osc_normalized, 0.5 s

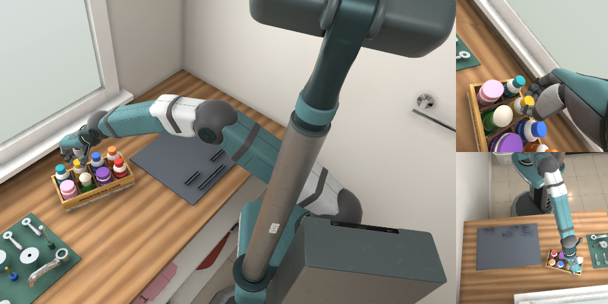R 281 712 110, 0 2 -100, 32 95 2, 18, tips 16 30 124, 24 62 125, 7 63 124. Base. Camera -402 282 1013, 67 -3 -75, 8 -99 11

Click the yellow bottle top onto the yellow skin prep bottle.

[-0.002, -0.001, 0.136, 0.000, 0.000, 0.000, 0.95, 0.000, 0.000, 0.000, 0.000, 0.000, 0.000, 0.000, 0.000, 0.000, 0.000, 0.000, 0.000]
